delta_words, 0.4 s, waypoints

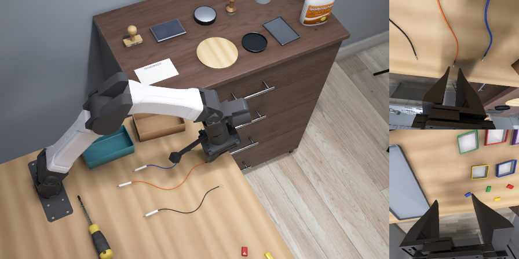R 229 1148 249, 1 100 2, -46 -1 89, 75. L 101 1241 728, 24 97 9, -37 1 93, 20. Camera 2148, 4 83 55, 100 -5 0

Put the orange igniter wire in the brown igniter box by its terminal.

L down 12
